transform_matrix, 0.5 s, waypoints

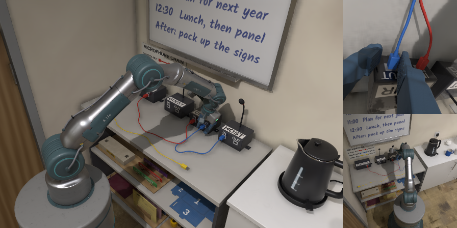R 689 -122 809, 14 33 -93, -1 94 33, 32. Base. Camera -264 -744 1663, 62 53 -57, 67 -74 3
matrix: -0.990 -0.009 0.141 0.689 0.038 0.943 0.330 -0.122 -0.135 0.332 -0.934 0.809; gripper: 0.032
base: 0.000 0.000 0.000

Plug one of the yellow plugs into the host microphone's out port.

matrix: -0.958 0.196 0.211 0.632 0.252 0.925 0.284 -0.128 -0.139 0.325 -0.935 0.852
